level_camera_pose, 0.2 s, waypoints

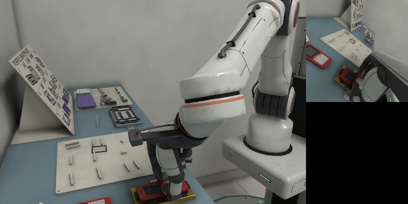R 20 373 483, 0 100 3, -32 -3 95, 12, tips 24 42 154, 25 90 157, 9 62 105, -14 57 94, -30 56 85. Base. Camera 394, 0 34 94, 100 1 0
R505593371500600503468497595012t500500500i500500500m500500500r500500500l500500500 B500500500

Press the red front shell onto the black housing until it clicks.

R505593371500600503468497595010t501502499i501496499m500500497r500501496l500500497
